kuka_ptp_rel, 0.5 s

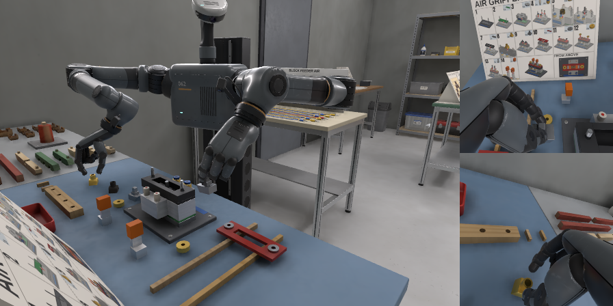R joints 77 64 -75 118 -125 98 -50, 502 -155 44, 15 9 -98, 55 -84 0, 13, tips 17 26 123, 25 66 125, 6 44 75, -13 40 66. L joints 28 87 -20 111 88 -59 49, 589 328 144, -5 -43 -90, -98 -14 13, 0, tips 17 -36 123, 24 -55 125, 6 -45 63, -14 -43 56. Torso joints 537. Base. Camera 1068 626 375, -85 -44 -30, -46 89 0

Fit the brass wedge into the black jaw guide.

R: PTP_REL {A1 -0.96, A2 -1.03, A3 -0.95, A4 -0.66, A5 -1.45, A6 -0.69, A7 0.72}
R: GRIP(12.7)
L: PTP_REL {A1 0.04, A2 -0.12, A3 -0.06, A4 -0.21, A5 0.03, A6 -0.02, A7 -0.17}
L: GRIP(0.5)
